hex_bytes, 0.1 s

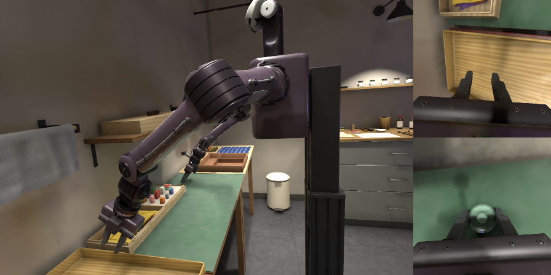R -182 504 1448, -54 83 15, 26 0 96, 50. L -302 394 612, -47 87 13, 84 49 -23, 34. Base. Camera 519, -1 17 99, 100 7 0

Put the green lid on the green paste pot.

8177F67D1800800800988800800800800800800AFD800800800
